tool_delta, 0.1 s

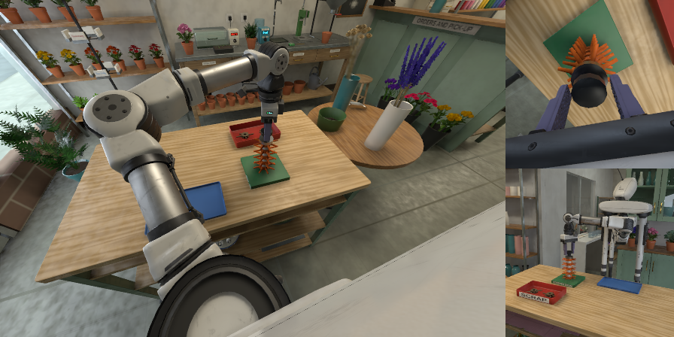R 50 359 490, 0 100 0, 3 0 100, 52. Base. Camera 560, 0 75 66, 100 0 0

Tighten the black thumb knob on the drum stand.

R500500500500500500460
